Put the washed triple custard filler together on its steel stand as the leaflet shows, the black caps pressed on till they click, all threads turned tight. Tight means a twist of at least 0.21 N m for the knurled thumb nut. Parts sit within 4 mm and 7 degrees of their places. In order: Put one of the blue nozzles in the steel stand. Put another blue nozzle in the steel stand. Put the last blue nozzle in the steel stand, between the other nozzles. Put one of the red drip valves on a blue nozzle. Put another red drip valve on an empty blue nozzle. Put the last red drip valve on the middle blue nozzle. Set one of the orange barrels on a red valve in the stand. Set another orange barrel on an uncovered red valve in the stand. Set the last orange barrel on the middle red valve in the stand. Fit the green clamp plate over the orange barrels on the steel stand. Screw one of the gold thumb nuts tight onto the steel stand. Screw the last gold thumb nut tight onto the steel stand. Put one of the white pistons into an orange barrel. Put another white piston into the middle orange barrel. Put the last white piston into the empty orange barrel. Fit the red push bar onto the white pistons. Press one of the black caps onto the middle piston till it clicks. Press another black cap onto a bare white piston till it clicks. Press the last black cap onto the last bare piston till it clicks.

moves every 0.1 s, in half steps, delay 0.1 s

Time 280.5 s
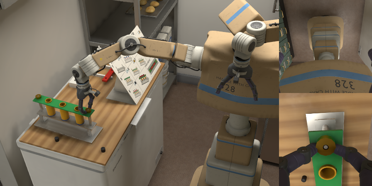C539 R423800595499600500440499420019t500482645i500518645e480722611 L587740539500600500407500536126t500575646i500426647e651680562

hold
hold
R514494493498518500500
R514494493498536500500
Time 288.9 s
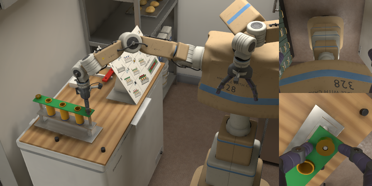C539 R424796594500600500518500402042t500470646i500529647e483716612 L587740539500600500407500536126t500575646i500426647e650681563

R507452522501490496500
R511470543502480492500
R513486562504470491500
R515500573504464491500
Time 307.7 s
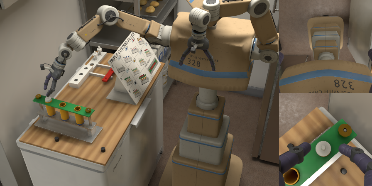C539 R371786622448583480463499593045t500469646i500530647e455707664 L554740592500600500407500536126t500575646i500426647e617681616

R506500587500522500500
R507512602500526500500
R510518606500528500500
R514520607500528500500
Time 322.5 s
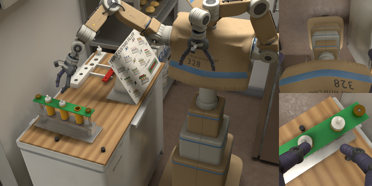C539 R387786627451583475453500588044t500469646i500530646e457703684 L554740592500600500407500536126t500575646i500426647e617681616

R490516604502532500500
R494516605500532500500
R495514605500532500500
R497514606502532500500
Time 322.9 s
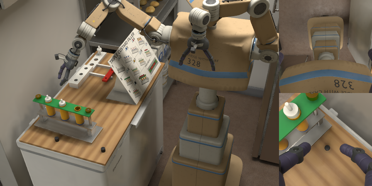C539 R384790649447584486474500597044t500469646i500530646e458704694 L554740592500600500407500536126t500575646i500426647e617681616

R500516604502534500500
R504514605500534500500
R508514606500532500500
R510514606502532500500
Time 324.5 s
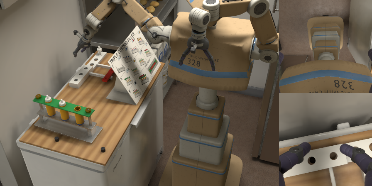C539 R398806737458584534563500577044t500469646i500530646e467708716 L554740592500600500407500536126t500575646i500426647e617681616

R545514594500532500500
R547514596500532500500e506520528
R549514595500530500500e506522528
R551514593500530500500e507522526
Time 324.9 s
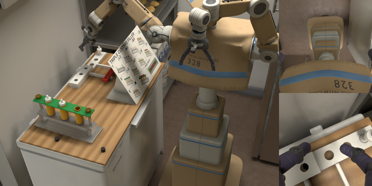C539 R407810757467584543579500561044t500469646i500530646e470711722 L554740592500600500407500536126t500575646i500426647e617680616

R555514594502530500500e505526524
R553512587502528500500
R543508567500522500500
R529504545500516500500
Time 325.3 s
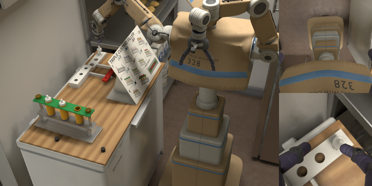C539 R417813776476584549590500544044t500469646i500530646e471715726 L554740592500600500407500536126t500575646i500426647e617681616

R517500524
hold
hold
hold
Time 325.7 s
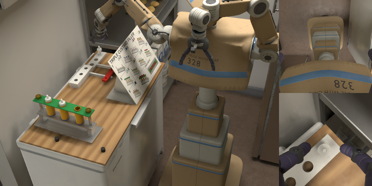C539 R420814780478584550592500539044t500469646i500530646e472715727 L554740592500600500407500536126t500575646i500426647e617681616

R502510498
R502524498502502500500
R500534498
R500538498
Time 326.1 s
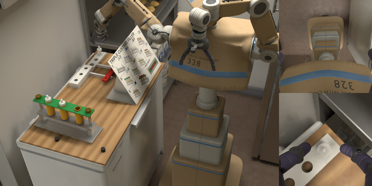C539 R420817780479584551592500539044t500469646i500530646e470719727 L554740592500600500407500536126t500575646i500426647e617681616

R502542498
R504538499
R504532501
R502524500
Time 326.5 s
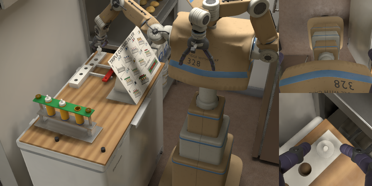C539 R420826780479583551592500539044t500469646i500530646e467725728 L554740592500600500407500536126t500575646i500426647e617681616

R502514498
hold
hold
hold
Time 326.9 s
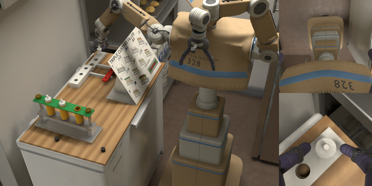C539 R420829780479583551592500539044t500469646i500530646e466726728 L554740592500600500407500536126t500575646i500426647e617681616

Rt500505500i500495500
hold
hold
Rt500505500i500495500
Rt500505500i500495500
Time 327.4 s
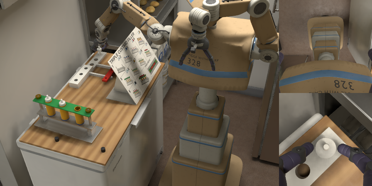C539 R420829780479583551592500539035t500474646i500526646e466726728 L554740592500600500407500536126t500575646i500426647e617681616

hold
Rt500505500i500495500
Rt500504499i500494498
Rt500509497i500486495
Rt500512495i500480492
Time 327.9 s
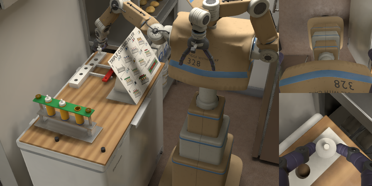C539 R420829780479583551592500539027t500478646i500522647e466726728 L554740592500600500407500536126t500575646i500426647e617681616

Ri500481493
Rt500513495i500481493
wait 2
R502476500
R502452500
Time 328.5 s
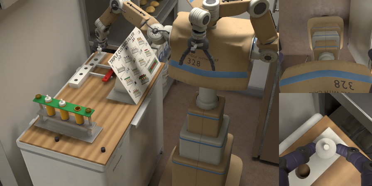C539 R420828780479583551592500539026t500479646i500521646e467725728 L554740592500600500407500536126t500575646i500426647e617681616

R499428494500496500500e523454499
R494414482498492500500
R479418463498484500500
R463432443500474500500
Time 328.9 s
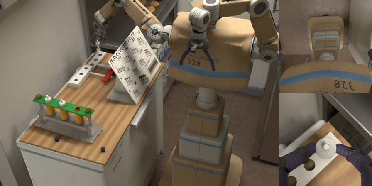C539 R418812776476584549590500544026t500479646i500521646e472714726 L555740592500600500407500536126t500575646i500426647e617681616

R453452426500466500500
R448470417500462500500
R449478415500460500500
R449482413498460500500
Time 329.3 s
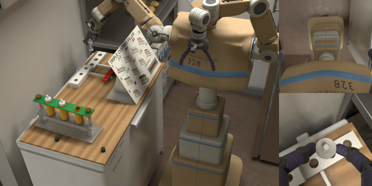C539 R406805759464583542575499566026t500479646i500521646e471707721 L554740592500600500407500536126t500575646i500426647e617681616

R455484415498462500500e494494489
R458484413498460502500
R463484414500460502500
R468484413500460500500
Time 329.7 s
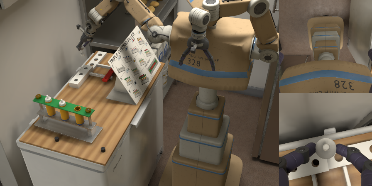C539 R397802741454584530553499585026t500479646i500521646e471705718 L554740592500600500407500536126t500575646i500426647e617681616

R468482411500460500500
R472482414498462500500
R474482411498460502500
R479484409498460502500
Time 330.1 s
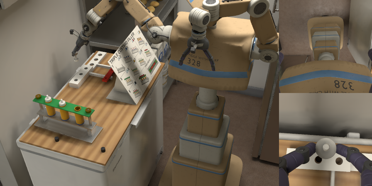C539 R390800722448584516528499596026t500479646i500521646e469703714 L554740592500600500407500536126t500575646i500426647e617681616

R483482408500460500500
R487484411500462500500
R489484410498460500500
R491484408498460500500
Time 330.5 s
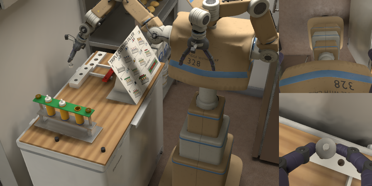C539 R386797702446584500499499600026t500479646i500521646e468702711 L554740592500600500407500536126t500575646i500426647e617681616

R495482409498460500500
R500482408500460502500
R502482406500460502500
R505482403498460500500
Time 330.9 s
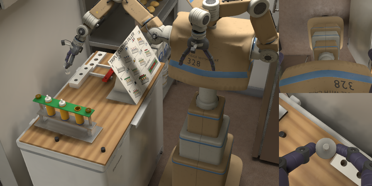C539 R385794681447584485471499596026t500479646i500521646e466701707 L554740592500600500407500536126t500575646i500426647e617681616

R508484406498462500500
R513484404498462500500
R515482403498460500500
R519482404500460500500
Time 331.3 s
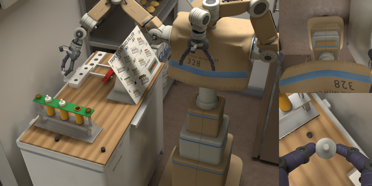C539 R387791660455584470445500584026t500479646i500521646e463701702 L554740592500600500407500536126t500575646i500426647e617681616

R521482404500462500500
R524482399498460500500
R528482398498460500500
R530482400498460500500
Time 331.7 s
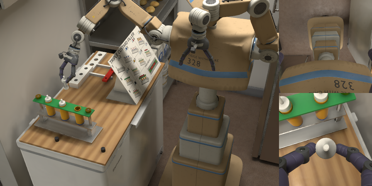C539 R392788639465584459424500565026t500479646i500521646e460702695 L554740592500600500407500536126t500575646i500426647e617681616

R534482401498460500500
R537482397498460502500
R541482396500460502500
R542484399500462500500
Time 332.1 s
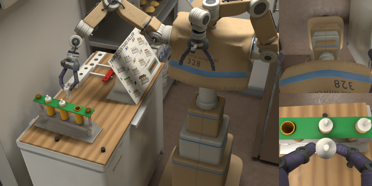C539 R399786617478584451409500541026t500479646i500521646e458702685 L554740592500600500407500536126t500575646i500426647e617680616

R544482399498462500500
R543484405498464500500
R534486428498472500500
R526488448498480500500
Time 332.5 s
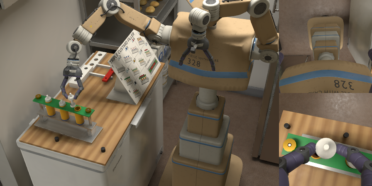C539 R407783598491584447401500517026t500479646i500521646e456704673 L554740592500600500407500536126t500575646i500426647e617680616

R516492475
hold
hold
hold
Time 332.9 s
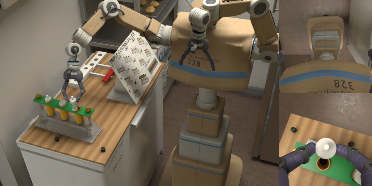C539 R409783594493584446401501513026t500479646i500521646e456704671 L554740592500600500407500536126t500575646i500426647e617680616

hold
hold
R506498511
R507500522500500502500
R510504531
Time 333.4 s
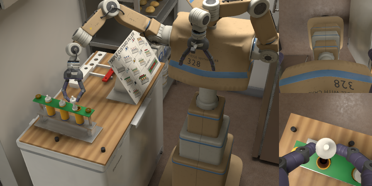C539 R409783596493584446401500513026t500479646i500521646e456704673 L554740592500600500407500536126t500575646i500426647e617680616

R511508533
R509510526
R506510518
hold
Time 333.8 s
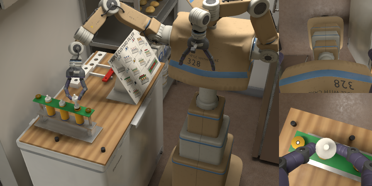C539 R410786601493584446401500513026t500479646i500521646e456703677 L554740592500600500407500536126t500575646i500426647e617681616

R503500503
hold
hold
R505502503
R505512503
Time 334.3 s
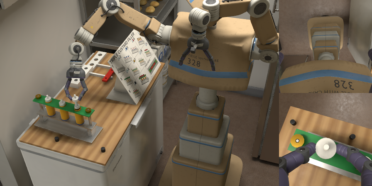C539 R410786601493584446401500513026t500479646i500521646e456704677 L554740592500600500407500536126t500575646i500426647e617680616

R503524503
R504530501
R504536501
R504538501
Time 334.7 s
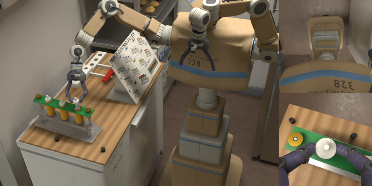C539 R410792601493584446401500513026t500479646i500521646e454707676 L554740592500600500407500536126t500575646i500426647e617680616

R503536503
R503528503
R504516501
hold
